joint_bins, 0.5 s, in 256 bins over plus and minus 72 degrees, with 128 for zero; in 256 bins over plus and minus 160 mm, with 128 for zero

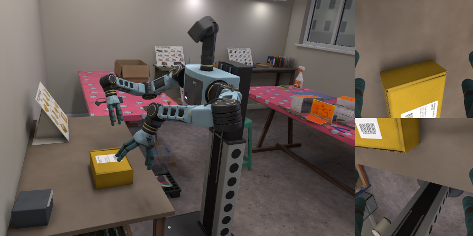R joints 35 49 -26 103 90 -100 130, 440 -206 188, -11 50 -86, -8 -87 -49, 112, tips 19 -66 131, 19 66 131, -19 66 131, -19 -66 131. L joints 102 63 -113 131 -119 69 74, 451 205 171, 42 -1 -91, 91 -1 42, 112, tips 19 66 131, 19 -66 131, -19 -66 131, -19 66 131. Torso joints 693. Base. Camera 703 1200 729, -37 -86 -34, -93 37 6

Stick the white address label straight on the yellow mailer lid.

done
